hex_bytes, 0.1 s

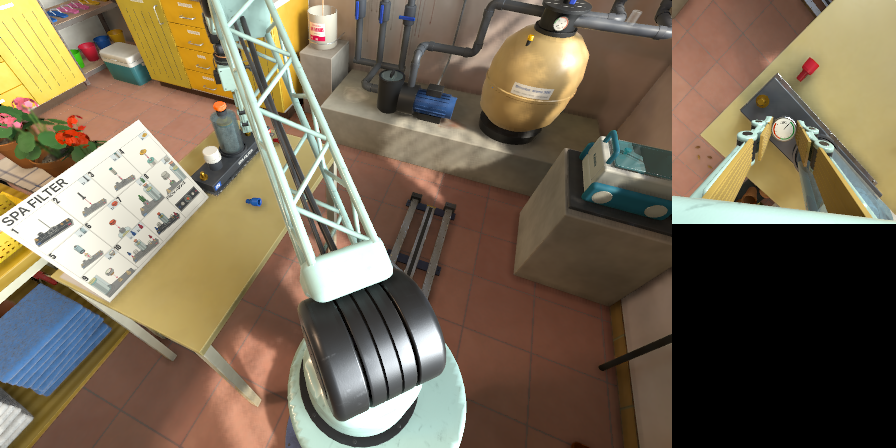R -353 727 1087, 1 100 0, 26 0 -96, 43. Base. Camera 1623, 0 78 62, 100 0 0

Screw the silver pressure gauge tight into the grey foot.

8008008008047EB9F3CE6800800800
